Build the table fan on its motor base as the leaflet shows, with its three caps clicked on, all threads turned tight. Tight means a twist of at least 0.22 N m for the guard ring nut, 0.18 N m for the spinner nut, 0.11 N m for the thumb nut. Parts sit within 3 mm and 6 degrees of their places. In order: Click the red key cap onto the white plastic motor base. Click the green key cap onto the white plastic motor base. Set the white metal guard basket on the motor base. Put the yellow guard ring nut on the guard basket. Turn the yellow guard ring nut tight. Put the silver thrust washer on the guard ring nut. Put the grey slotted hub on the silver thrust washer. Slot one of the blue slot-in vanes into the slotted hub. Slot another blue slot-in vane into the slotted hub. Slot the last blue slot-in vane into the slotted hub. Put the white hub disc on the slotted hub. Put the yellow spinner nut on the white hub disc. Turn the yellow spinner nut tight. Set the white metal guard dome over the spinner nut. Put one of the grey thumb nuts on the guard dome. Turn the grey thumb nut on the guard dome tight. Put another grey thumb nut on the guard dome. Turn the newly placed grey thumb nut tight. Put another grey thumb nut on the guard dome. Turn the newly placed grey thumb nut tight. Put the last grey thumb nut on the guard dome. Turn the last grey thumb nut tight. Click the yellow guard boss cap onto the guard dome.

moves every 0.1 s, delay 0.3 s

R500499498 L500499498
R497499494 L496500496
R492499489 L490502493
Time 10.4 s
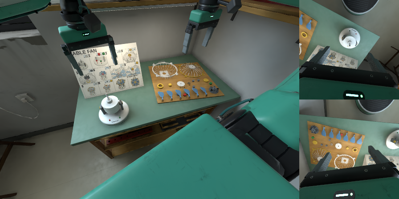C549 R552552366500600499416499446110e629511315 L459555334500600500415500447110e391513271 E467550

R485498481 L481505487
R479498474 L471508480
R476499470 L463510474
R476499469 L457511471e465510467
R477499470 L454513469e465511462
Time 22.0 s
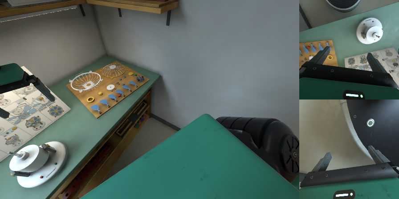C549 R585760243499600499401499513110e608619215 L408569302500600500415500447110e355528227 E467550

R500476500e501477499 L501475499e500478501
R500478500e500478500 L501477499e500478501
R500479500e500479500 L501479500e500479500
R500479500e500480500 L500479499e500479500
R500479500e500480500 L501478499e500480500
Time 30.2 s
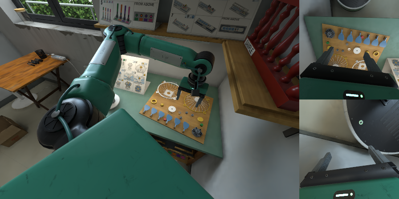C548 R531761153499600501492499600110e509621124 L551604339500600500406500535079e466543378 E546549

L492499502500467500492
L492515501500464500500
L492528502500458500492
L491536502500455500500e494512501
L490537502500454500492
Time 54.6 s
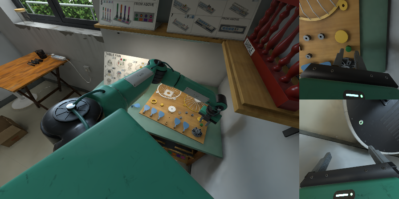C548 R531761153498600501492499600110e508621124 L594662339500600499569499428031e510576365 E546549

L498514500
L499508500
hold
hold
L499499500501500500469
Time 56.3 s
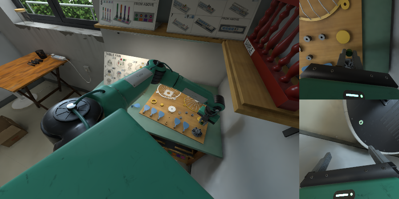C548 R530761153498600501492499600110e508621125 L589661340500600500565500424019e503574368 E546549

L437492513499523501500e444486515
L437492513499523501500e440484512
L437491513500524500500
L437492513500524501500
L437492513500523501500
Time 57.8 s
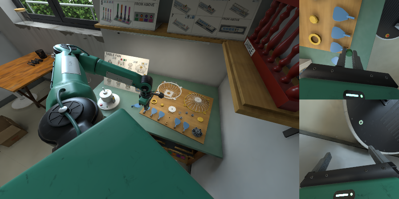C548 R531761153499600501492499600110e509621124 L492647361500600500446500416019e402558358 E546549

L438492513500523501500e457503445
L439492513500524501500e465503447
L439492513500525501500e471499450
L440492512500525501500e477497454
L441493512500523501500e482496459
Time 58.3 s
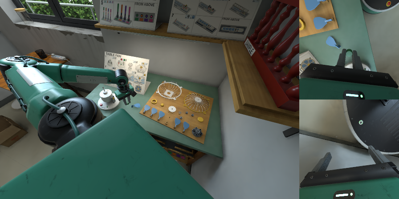C548 R531761153499600501492499600110e510621125 L459642369501600500415500447019e377559329 E546549

L444495512500521501500e487496466
L455502510501517501500e493497478
L469510507500512500500e497498489
L484518504500507500500e500500499
L495524502e502502505
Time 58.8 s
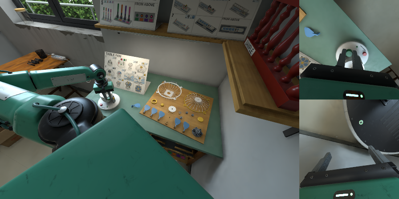C548 R532761153499600501492499600110e510621125 L427639376500600500401500486019e368557308 E546549

L501526500e503503509
L502525500e503501510
L501522500e503501509
L501517499e502503506
L502509499
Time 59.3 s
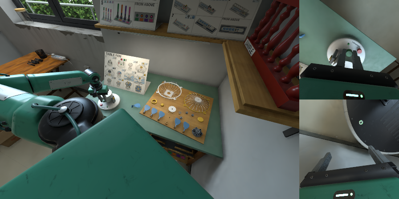C548 R531761153499600501492499600110e510621125 L421651377500600500400500495019e369558311 E546549

hold
hold
hold
hold
hold
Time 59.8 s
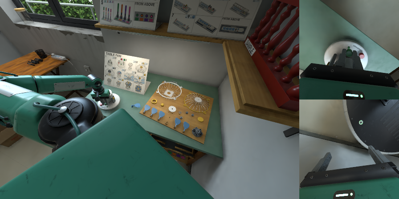C548 R532761153499600501492499600110e510621124 L421657377500600500400500494019e370558313 E546549

L502499500
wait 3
L501505499
L501511499
L501512500
L501511500
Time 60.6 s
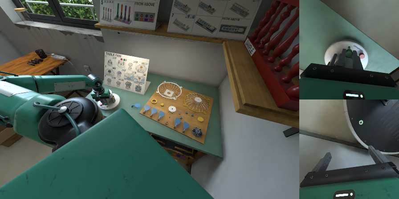C548 R532761153499600501492499600110e510621125 L421658377500600500400500495019e370558314 E546549

L502508500
L501506499
L501505499
L501504500
L501504500
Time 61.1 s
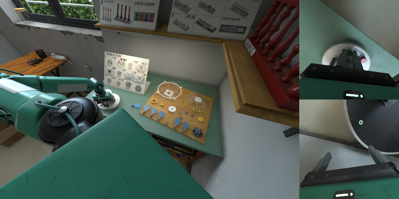C548 R531761153499600501492499600110e509621124 L421664377500600500400500495019e371558317 E546549

L501504500e501502502
L501506500e501504502
L501507500
L501507500
hold
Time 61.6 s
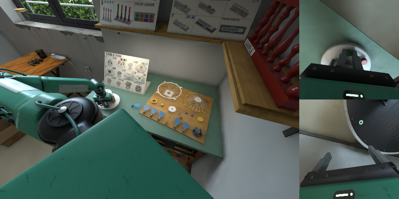C548 R531761153499600501492499600110e509621125 L421666378500600500400500494019e371559318 E546549

hold
L501503499
L501499499500500500510
hold
L501498500
hold
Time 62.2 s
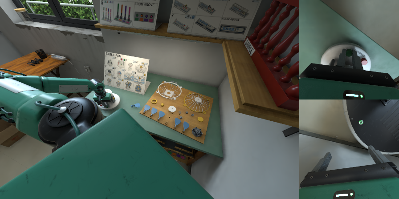C548 R531761153499600501492499600110e509621125 L421665377500600500400500494028e371559317 E546549

L501497500
L501491500
L501482499
L501470499e494497485
L501461499e494499483
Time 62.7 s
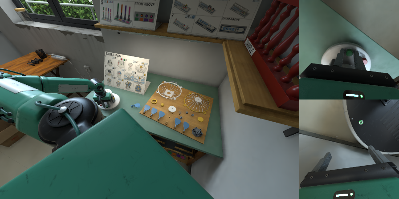C548 R532761153499600501492499600110e509621124 L421664377500600500400500494029e371559317 E546549

L503457500e495498485
L508458501e497497491
L526469504500494500500e504500510
L544482508499488500497e510502529
L557493511499486500500e518505544
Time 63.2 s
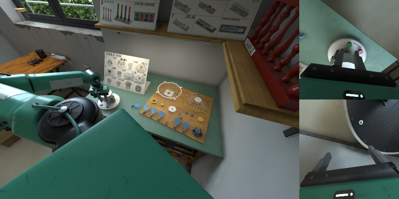C548 R532761153499600501492499600110e510621125 L423644378500600501400500494029e368557309 E546549

L562500511500486500500e523503550
L564503511500485500500e529500554
L562504510500484500500e534501553
L562504510500484500500e538500552
L562505510500485500497
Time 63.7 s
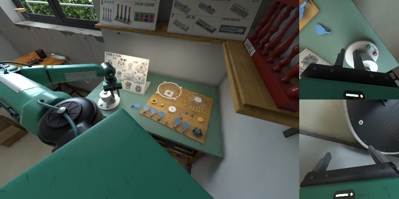C548 R531761153499600501492499600110e509621124 L451641382500600500405500470026e379558331 E546549

L562506510500485500500
L562505510501485499500
L562505511501484499500
L561505510500484500500e555497537
L561505510500485500500
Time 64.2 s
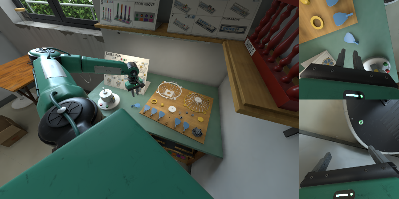C548 R531761153499600501492499600110e509621124 L484644388500600500418499443023e402558358 E546549

L562504510501485499497
L561504509501485499497
L558505509501485500500
L550506508500487500500
L539509506500490499500e541503508
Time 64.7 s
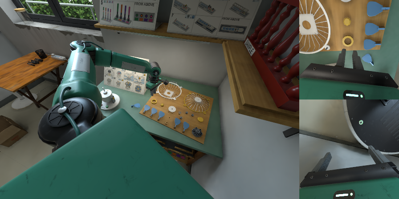C548 R531761153499600501492499600110e509621124 L517647394500600500438499422020e433558374 E546549

L522512503501494499500e526504504
L509512501
hold
L499502499
hold
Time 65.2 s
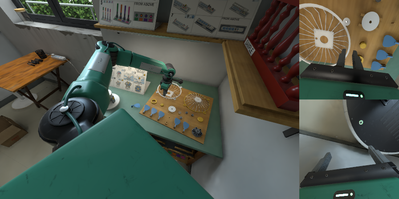C548 R531761153498600501492499600110e509621124 L535653397500600500451500413020e451561378 E546549

hold
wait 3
L499498499
hold
hold
hold
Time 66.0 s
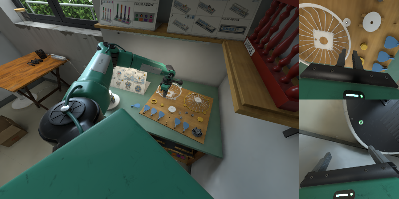C548 R531761153499600501492499600110e509621124 L535654397500600500450500413020e451561378 E546549

L499506498
L498512498500501500500
L499514499
L500512500500500500500
L500507499
L500502499
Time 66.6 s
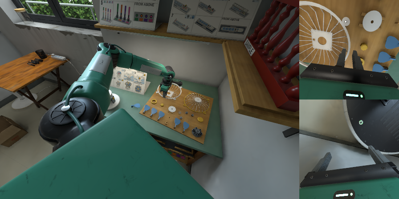C548 R531761153499600501492499600110e509621124 L534658397500600500450500414020e452563378 E546549

hold
L500499499500500500480
hold
hold
hold
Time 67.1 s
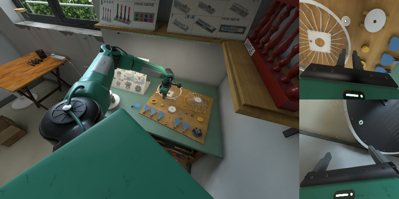C548 R531761153499600501492499600110e509621124 L534661397500600500450500413020e453564378 E546549

hold
hold
L499491499
L499481499
L500469499
L497460498
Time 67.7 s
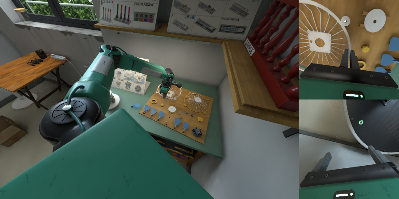C548 R531761153499600501492499600110e509621124 L534660397500600499450499413006e452564378 E546549

L487458496501500500500
L475461493e467483495
L461466490501499499500e456486489
L451469489501498500500e446489484
L447470488500497500500
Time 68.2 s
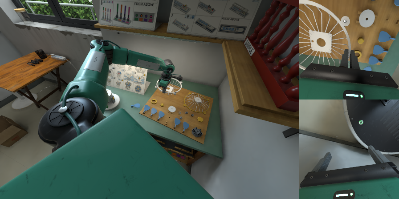C548 R531761153499600501492499600110e509621124 L528641395500600500450500413006e442557376 E546549

L447470487
L447471487500498500500
L446471487501498500500
L445473487501498500500
L444476487500498501500
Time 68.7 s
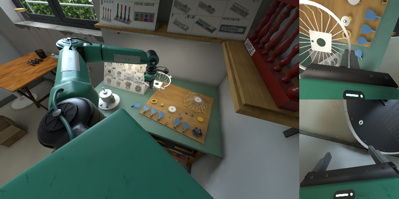C548 R531761153499600501492499600110e509621124 L501625390501600501454501411006e412554365 E546549

L443480487500498501500
L442485486500498500500e458516453
L441490486501497500500e459520448
L440494486
L440496487500498501500
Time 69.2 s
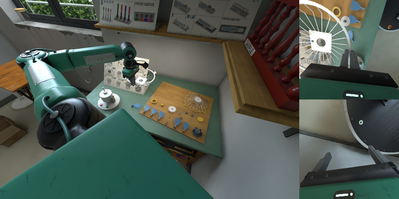C548 R531761153499600501492499600110e509621124 L471613383501600501457502410006e386560342 E546549

L440496486500497501500e473515444
L440496486e477514443
L441496487501498500500e482511445
L442497487500497500500e484496447
L445497488e487489451
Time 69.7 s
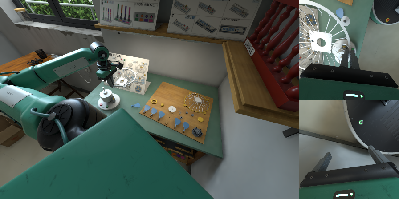C548 R531761153499600501492499600110e510621125 L439611376501600502461503408006e370569313 E546549

L456501490500498501500e493493464
L469507493e496501473
L485513497e499504486
L495514500
L500508500
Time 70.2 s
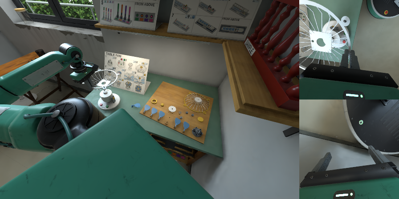C548 R532761153499600501492499600110e510621125 L413612371501600502464502407006e365567291 E546549

hold
hold
hold
L502499500501500500500
hold
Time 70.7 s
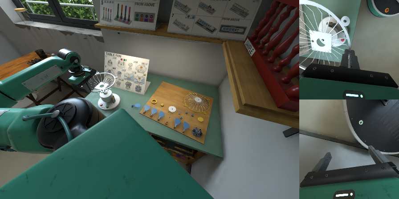C548 R532761153499600501492499600110e510621125 L411616371501600502464502407006e365568289 E546549

L502503501501500499500
L502509503502500499500
L502516503
L502521501502500500500e501505498
L502522500e501506498
L501519500e501505499
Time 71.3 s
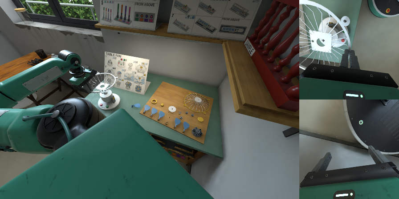C548 R532761153499600501492499600110e510621125 L411619371502600504464504407006e365569288 E546549

L501512500
hold
hold
hold
hold
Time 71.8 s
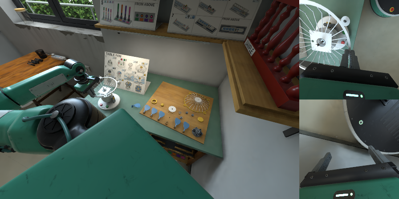C548 R532761153499600501492499600110e510621125 L412629372502600505464505407006e365570288 E546549

hold
L502499501
L503499501
hold
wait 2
L500500499
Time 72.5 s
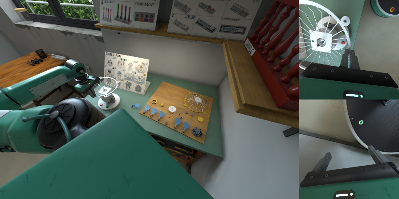C548 R532761153499600501492499600110e510621125 L412629372502600505464505407006e365570288 E546549

L499502498499501499500
L499503498
L500503500
L501503500
L502503500
L501504500
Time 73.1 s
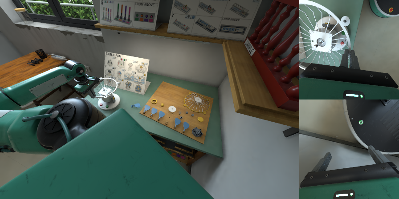C548 R532761153499600501492499600110e510621125 L411630371503600503463504407006e365570288 E546549

L501504500
L501504500
L501503500
L501503500e501504500
L502504500e501504500
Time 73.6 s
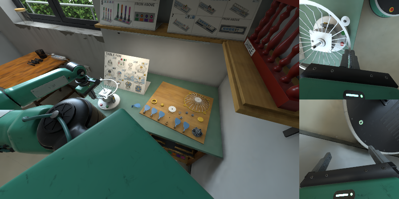C548 R532761153499600501492499600110e510621125 L411633371503600503463504407006e365570288 E546549

Le500502499
L501500500
hold
hold
hold
